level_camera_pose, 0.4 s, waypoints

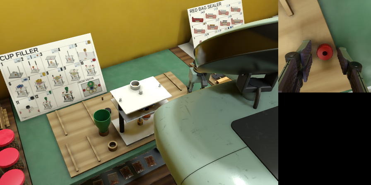R 287 827 906, 0 100 0, 99 0 12, 44. Base. Camera 864, 1 67 74, 100 -2 0
R572707477500600500599500512044 B500500500

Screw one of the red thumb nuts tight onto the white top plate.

R572708477500600500599500512044
